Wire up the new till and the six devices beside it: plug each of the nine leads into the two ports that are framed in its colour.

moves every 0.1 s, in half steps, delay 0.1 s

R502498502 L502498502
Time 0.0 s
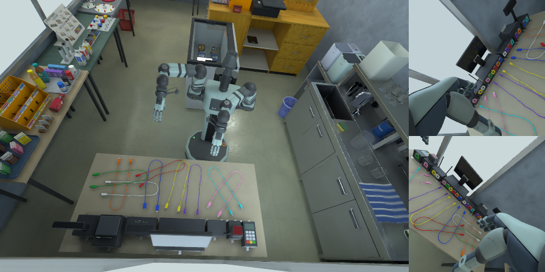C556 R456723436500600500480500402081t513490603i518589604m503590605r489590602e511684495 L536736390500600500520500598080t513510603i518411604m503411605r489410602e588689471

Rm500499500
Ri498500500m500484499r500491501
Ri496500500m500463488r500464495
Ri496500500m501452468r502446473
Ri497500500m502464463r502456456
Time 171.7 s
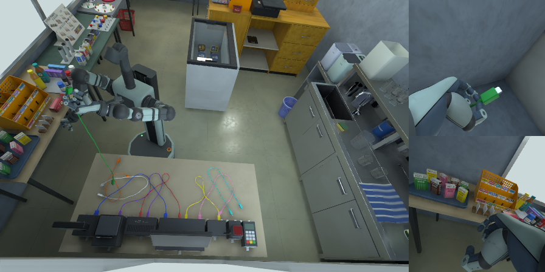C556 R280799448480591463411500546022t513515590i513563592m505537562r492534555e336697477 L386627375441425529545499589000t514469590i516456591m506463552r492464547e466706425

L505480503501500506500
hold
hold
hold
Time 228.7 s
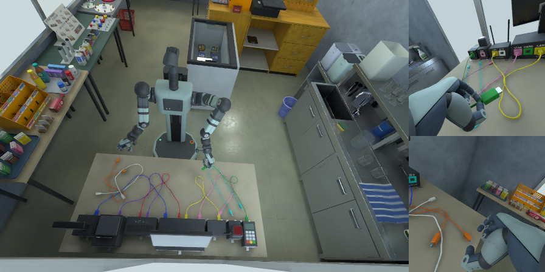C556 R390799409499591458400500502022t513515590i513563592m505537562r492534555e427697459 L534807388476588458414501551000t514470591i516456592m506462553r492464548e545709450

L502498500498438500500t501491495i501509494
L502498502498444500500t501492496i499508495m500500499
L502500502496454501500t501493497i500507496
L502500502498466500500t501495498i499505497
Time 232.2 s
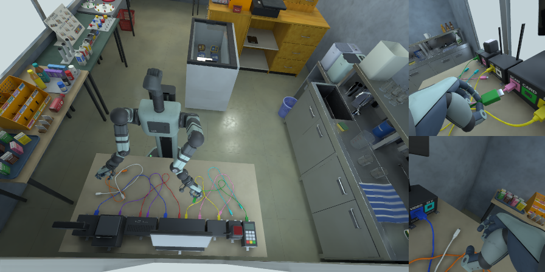C556 R371799356499591458400500502022t513515590i513563592m505537562r492534555e408696406 L516807333499586450400500502000t513470590i516456592m506462553r492464548e509713388

hold
hold
hold
L500506502502496500500
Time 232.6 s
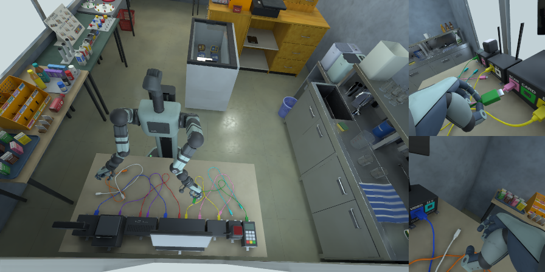C556 R371799356499591458400500502022t513515590i513563592m505537562r492534555e408697406 L516807333499587450400500502000t513470590i516456592m506462553r492464548e508713388

L498516498506492501500
L496532493513488501500
L496544491516482501500
L496552489518478500500
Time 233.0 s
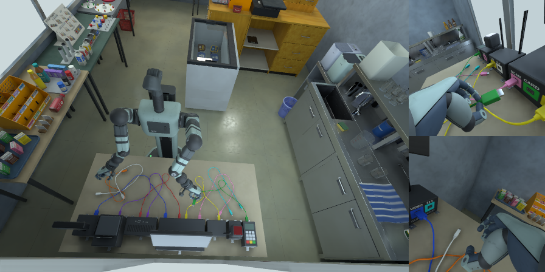C556 R371799356499591458400500502022t513515590i513563592m505537562r492534555e408697406 L516814332503591458400500492000t513470590i516456592m506462553r492464548e505720384

L495552487518480500500
L495542487514484499500
L497528484508488500500
L499514486504494501500
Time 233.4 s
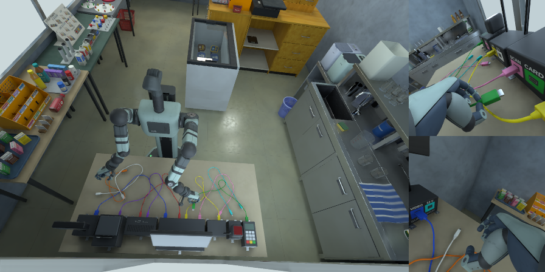C556 R371799355499591458400500502022t513515590i513563592m505537562r492534555e408697406 L515823329508595468402501480000t513470590i516456592m506462553r492464548e500730380

L501504485
L500500488
L498500490
L499498494
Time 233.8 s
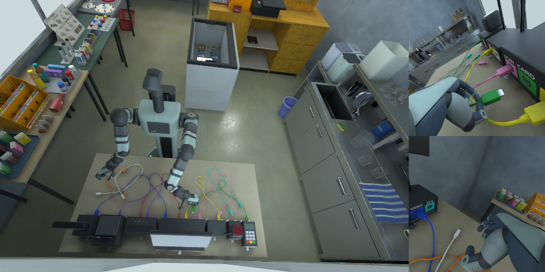C556 R371799356499591458400500502022t513515590i513563592m505537562r492534555e408697406 L515825325508595470402501479000t513470590i516456592m506462553r492464548e497735379

L502498498
hold
hold
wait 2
L500498498
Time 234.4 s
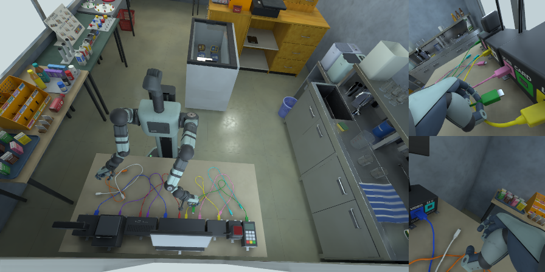C556 R371799356499591458400500502022t513515590i513563592m505537562r492534555e408697406 L515825325508595470402501479000t513470590i516456592m506462553r492464548e497735379

L500496490
L500498482498500500500
L499498478
L497498478498500498500
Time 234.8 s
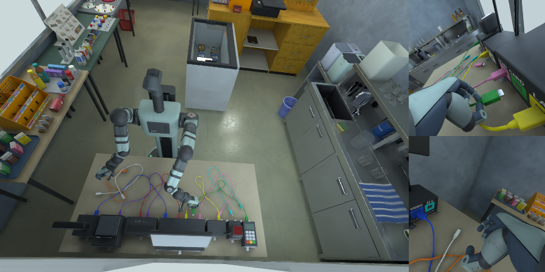C556 R371799356499591458400500502022t513515590i513563592m505537562r492534555e408697406 L515825320507595469402501479000t513470590i516456592m506462553r492464548e495737378

L498496482
L500498488
L501498494
hold
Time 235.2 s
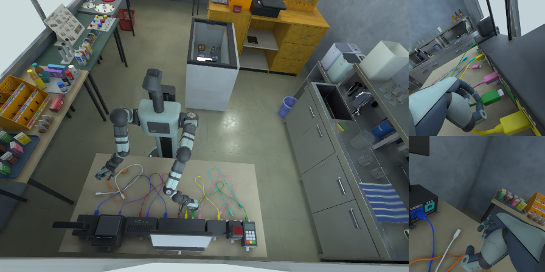C556 R371799356499591458400500502022t513515590i513563592m505537562r492534555e408697406 L515825317508595468402501479000t513470590i516456592m506462553r492464548e493740378

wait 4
L501498504
hold
L501498504
hold
hold
L500498502500498502500
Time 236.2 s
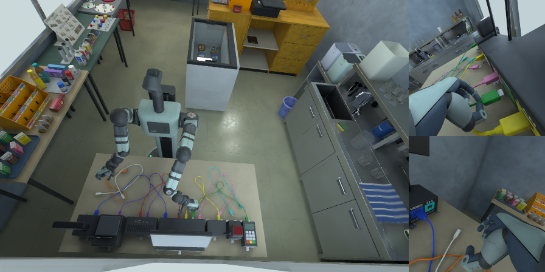C556 R371799356499591458400500502022t513515590i513563592m505537562r492534555e408697406 L515824317508594468402501479000t513470590i516456592m506462553r492464548e493740378

L498498500
L499500496
L499500494
L501498494
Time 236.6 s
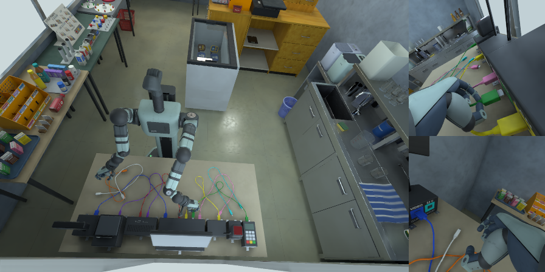C556 R371799356499591458400500502022t513515590i513563592m505537562r492534555e408697406 L515825316507595469402500478000t513470590i516456592m506462553r492464548e492742378

L501496494
L499498494494510499500
L499498494486520501500
L499496494482522502500t502494497i501506496
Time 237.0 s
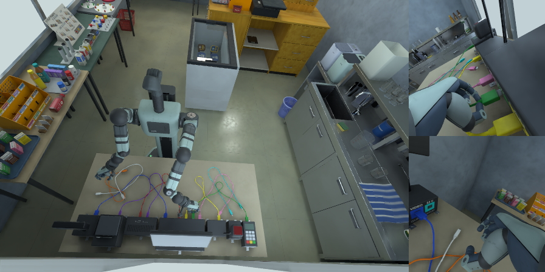C556 R371799356499591458400500502022t513515590i513563592m505537562r492534555e408697406 L515824314505593464401500485000t513470590i516456592m506462553r492464548e495739378

L496498493484522501500t502493497i501507496
L496498493490514500500t503492496i501508495r500500499
Lt503491496i501509495m500500499
Lt503490495i501510494
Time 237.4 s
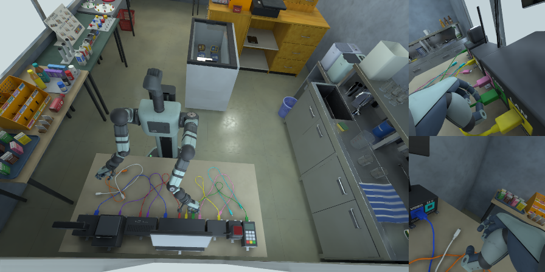C556 R371799356499591458400500502022t513515590i513563592m505537562r492534555e408697406 L515824314501590457400499495000t513470590i516456592m506462553r492464547e498736379

L497498496
Lt504488494i503512493
L498496492t504486493i503513491
L496494489
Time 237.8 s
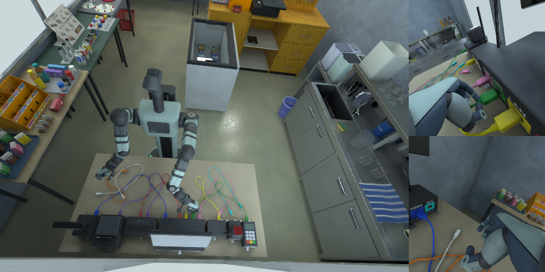C556 R371799356499591458400500502022t513515590i513563592m505537562r492534555e408697406 L514824313501590457400499495000t512469590i516456592m506462552r492464547e498736379

L495494487
L495494485
L494496481
L496496478
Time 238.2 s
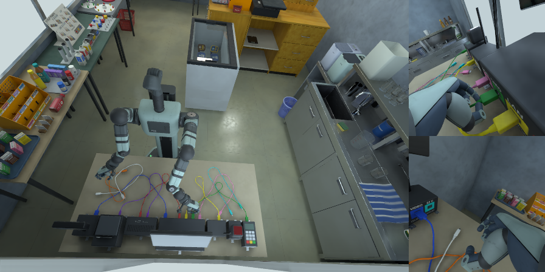C556 R371799356499591458400500502022t513515590i513563592m505537562r492534555e408697406 L514824313502590457400499494000t512469590i516456592m506462552r492464547e497736379

L496496480
L494492481
L494492479496502501500
hold
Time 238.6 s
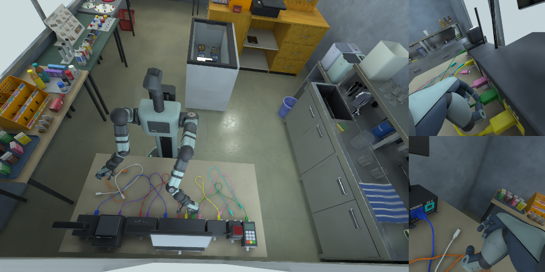C556 R371799356499591458400500502022t513515590i513563592m505537562r492534555e408697405 L514824312501591458400499494000t512469590i516455592m506462552r492464547e496738378

hold
L498494492
L500496502
L501496504t504491495i502509494m500500502r500500502
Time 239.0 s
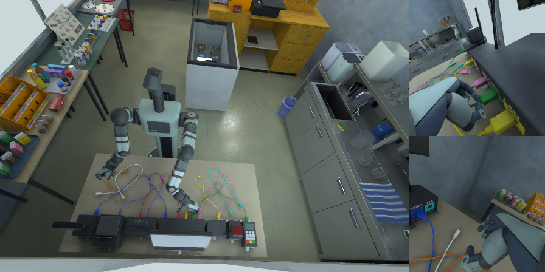C556 R371799356499591458400500502022t513515590i513563592m505537562r492534555e408697405 L514824312501590456400499495000t512469590i516455592m506462552r492464547e497736378

Lt502500498i500499498m500502506r500502505
L498496502t502505500i499492500m500501506r500503506
Lt502506500i499491500r500502506
Lt501506501i499491500m500500502r500500505
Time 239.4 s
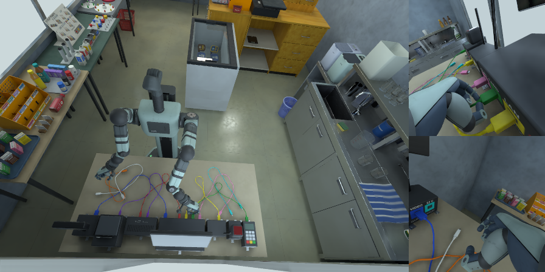C556 R370799356499591458400500502022t513515590i513563592m505537562r492534555e408697406 L514824312501590456400499495003t514472590i515449591m506464558r492467553e498736378

Li499496500m500500504
Li500499500
R498500502t500501500i500498500 Li500501500
R488500502500496500500t501504500i501495500 L501492506t500499500
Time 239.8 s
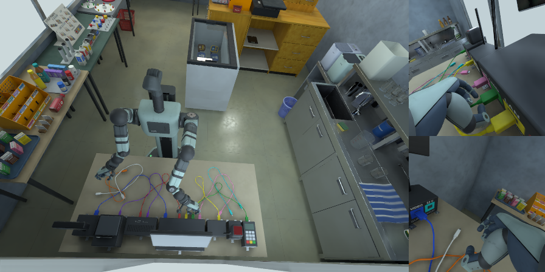C556 R370799356499591458400500502022t513515590i513563592m505537562r492534555e408697406 L514824312501590456400499495009t515476590i515445591m506464562r492466556e498736379

R474502501500492500500 L500482508t500499500
R449504498498486500500t501504500i501495500 L500466518
R426506497498482498500t500503500i500495500 L500454531t500502500i500498500
R409508496498476498500 L500446547t499506500i499494500
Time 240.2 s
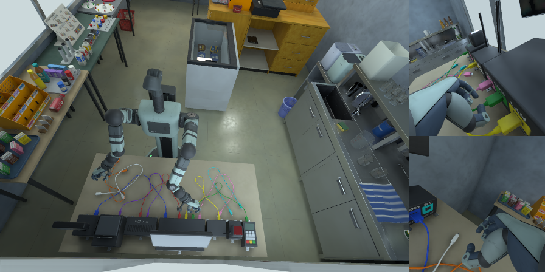C556 R362800355502591458400500494016t514519590i514558592m505537562r492534555e402696405 L514819315501590456400499495008t515475590i515446591m506464562r492466556e499731380

R399508496498472498500t500502500i500498500 L505442562t499510501i499491500
R393508498498472498500t500503500 L514446577502502500500
R391508498496472501500t500503500 L524456587502504500500t499505500
R395508497496470501500t500502499i501496498m500500499 L531468590502506500500
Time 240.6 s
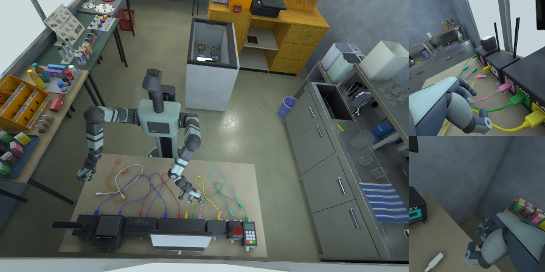C556 R337803353513590458404501472011t514523591i514555592m505537562r492534555e369698410 L517806331501590456400499497022t514484591i514437591m506464562r492466556e508713388

R395508495498470500500t500499500i500499500m501500500 L535474591502506500500t500500499
R394508493498470500500t500501499i500498499 L532478585502504500500
R398508492496470501500t500501501i499501501m500500501 L527482572502504500500
R409508494496474501500t500501500i500501500 L521488551
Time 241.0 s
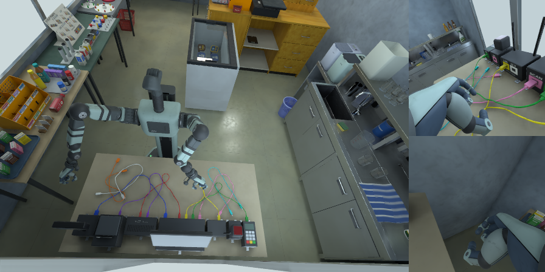C556 R314805352523589460413500451009t514524590i515554591m506537562r492534555e348707418 L523801349499590457400500501022t514484590i514437591m506464562r492466556e516704397

R422506498498478500500 L513492532
R447502499498484500500 L508496517502500500500
R467500501498490500500
R486498501
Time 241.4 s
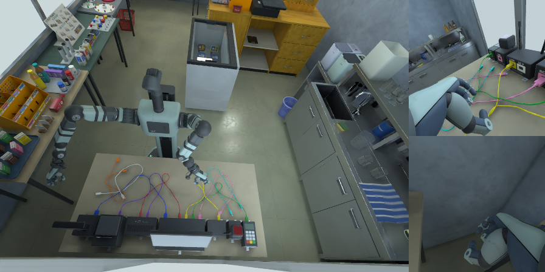C556 R300806351528588462420500440009t514524590i515555591m505537563r492534555e340715421 L525800354499591458400500502022t514484590i514437591m506464562r492466556e518702399

hold
hold
L502500502
hold
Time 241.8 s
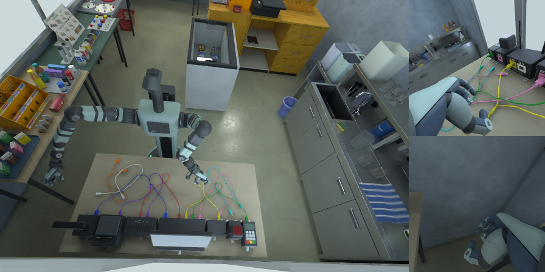C556 R300806351528588462420500440009t514524590i515555591m505537563r492534555e340716421 L525800353499591458400500502022t514484590i514437591m506464562r492466556e518702399

hold
R504498501 L502500502
hold
R504496501
L502500502
hold
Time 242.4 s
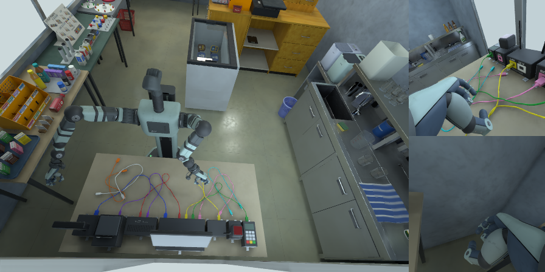C556 R300806351528588462420500440009t514524590i515555591m505537563r492534555e340715421 L525800353499591458400500502022t514484590i514437591m506464562r492466556e518702399

hold
B500503500
B499511501
B498522502
B496533503
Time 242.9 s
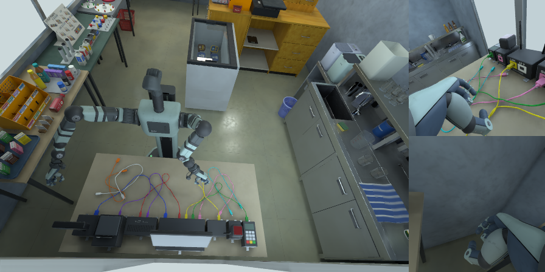C556 R303807351529588462420500440009t514524590i515555591m505537563r492534555e345715421 L527800354500591458400500501022t514484590i514437591m506464562r492466556e523702400

B495543504
B495552505
R503498504 B495558506
B494562506
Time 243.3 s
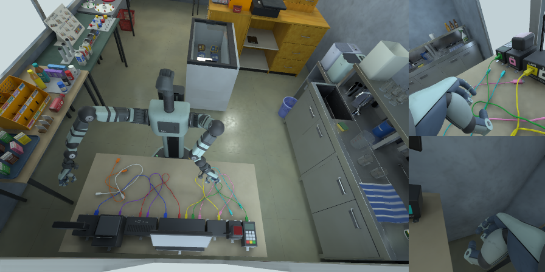C556 R326806351529588463421500439009t514524590i515555591m505537563r492534555e368715421 L551800357500591458400500500022t514484590i514437591m506464562r492466556e547702403

B494563506
B494563507
B494560506
B494555506
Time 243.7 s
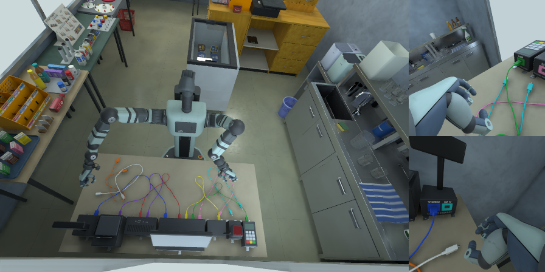C556 R353806350529588463422500437009t514524590i515555591m505537563r492534555e390715422 L577800360501591458400500498022t514484590i514437591m506464562r492466556e569702406

B495550505
B496542504
B497531503
B498520502
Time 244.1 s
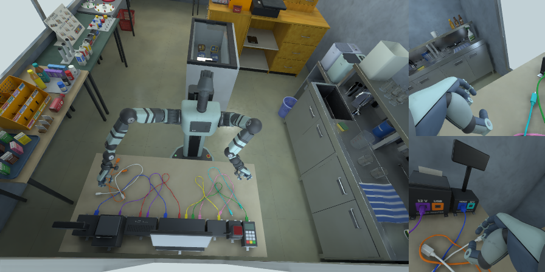C556 R379806351530588464423500436009t514524590i515555591m505537563r492534555e416715423 L604800365501591458400500497022t514484590i514437591m506464562r492466556e595702410

B499509501
L494496501500500498500
hold
hold
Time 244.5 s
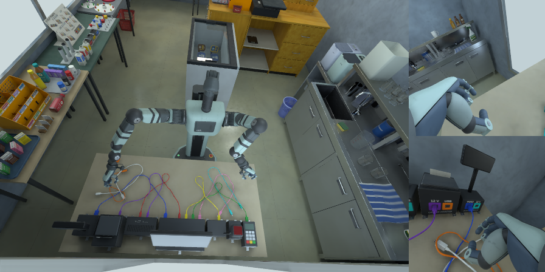C556 R383806351530588464423500436009t514524590i515555591m505537563r492534555e418715423 L607800365502591458400500496022t514484590i514437591m506464562r492466556e597702411

hold
hold
R508506498502500502500t500501500
R511522494506500501500t500504499i500497499m500500499
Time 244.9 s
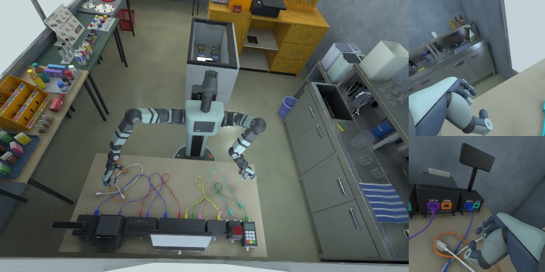C556 R383806351530588464423500436009t514524590i515555591m505537563r492534555e419716422 L607800365502591458400500496022t514484590i514437591m506464562r492466556e597702411

R518540486512500500500t500501500i500499500m500500499
R525554481516500501500t500503499i500497499
R530560477519502502500t501507497i501493497m500500498r500500498
R530560477518502500500t500499500i500500501m500500501r500500501
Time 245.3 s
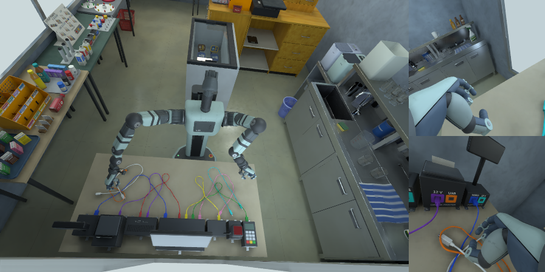C556 R387817348530592473423506436005t514527590i515552591m505537562r492534555e422721413 L607800365502591458400500496022t514484590i514437591m506464562r492466556e597702411

R525554481515500501500t501503499i501496499m500500499r500500499
R518546488510500500500t500496502i499503502m500500502r500500501
R509528494m500500501
R504514499i499503501
